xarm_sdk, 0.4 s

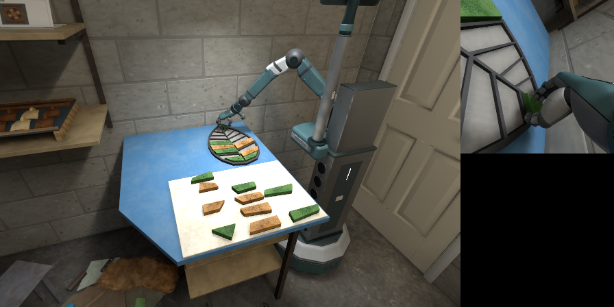R 450 493 30, 30 -6 -95, 29 96 3, 31, tips 15 22 124, 21 66 125, 4 71 126. Base. Camera -863 916 711, 79 -28 -54, -32 -95 2
arm.set_servo_cartesian([450.3, 493.2, 29.9, 178.0, 17.8, 162.4])
arm.set_gripper_position(278)
arm.move_thumb(15.1, 22.1, 124.3)
arm.move_index(20.8, 65.9, 124.7)
arm.move_middle(4.3, 71.1, 125.5)
base.move(0.0, 0.0, 0.0)

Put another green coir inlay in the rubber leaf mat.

arm.set_servo_cartesian([450.1, 493.0, 29.3, 178.1, 17.7, 162.4])
arm.set_gripper_position(375)
arm.move_thumb(15.2, 16.6, 124.4)
arm.move_index(20.8, 71.4, 124.9)
arm.move_middle(4.3, 76.7, 125.7)
base.move(0.2, 0.0, 0.0)
